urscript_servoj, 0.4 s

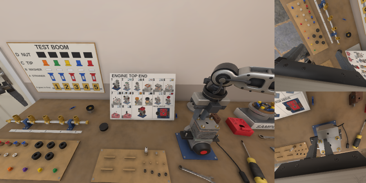R joints 113 73 -115 115 -90 80 52, 400 -330 195, 9 -1 -100, -18 -98 0, 23. L joints 136 75 -119 116 -88 91 -99, 410 361 312, 27 11 -96, 66 -75 10, 110. Torso joints 445. Base. Camera 128 -14 538, 82 -13 -55, -16 -99 0
servoj([1.9673, 1.2656, -2.0158, 2.0143, -1.5654, 1.4011, 0.9115]) # right
rq_move(203) # right
servoj([2.3744, 1.3071, -2.0802, 2.0286, -1.5389, 1.5818, -1.7321]) # left
rq_move(0) # left
set_torso([0.445])
set_base([0.000, 0.000, 0.0000])

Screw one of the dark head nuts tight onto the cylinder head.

servoj([1.9805, 1.2664, -2.0044, 2.0163, -1.5521, 1.4216, 0.9115]) # right
rq_move(204) # right
